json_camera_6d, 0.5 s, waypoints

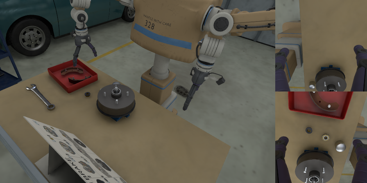R -292 -183 993, -6 76 64, 60 -49 63, 126, tips 0 -74 146, 0 74 147. L 229 23 749, -9 75 66, -53 52 -67, 126, tips 0 75 146, 0 -74 146. Base. Camera 744, 8 -75 -65
{"right": {"position": [-0.292, -0.183, 0.993], "rotation": [-0.799, -0.425, 0.427, 0.599, -0.489, 0.634], "gripper": 0.126, "thumb": [0.000, -0.074, 0.146], "index": [0.000, 0.074, 0.147]}, "left": {"position": [0.229, 0.023, 0.749], "rotation": [0.843, 0.410, -0.348, -0.530, 0.524, -0.666], "gripper": 0.126, "thumb": [0.000, 0.075, 0.146], "index": [0.000, -0.074, 0.146]}, "base": [0.000, 0.000, 0.000]}

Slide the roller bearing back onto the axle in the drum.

{"right": {"position": [-0.287, -0.184, 0.990], "rotation": [-0.798, -0.432, 0.420, 0.598, -0.483, 0.639], "gripper": 0.126, "thumb": [0.000, -0.074, 0.147], "index": [0.000, 0.073, 0.147]}, "left": {"position": [0.234, 0.024, 0.748], "rotation": [0.843, 0.415, -0.343, -0.529, 0.523, -0.668], "gripper": 0.126, "thumb": [0.000, 0.074, 0.146], "index": [0.000, -0.073, 0.147]}, "base": [-0.040, 0.067, 0.056]}
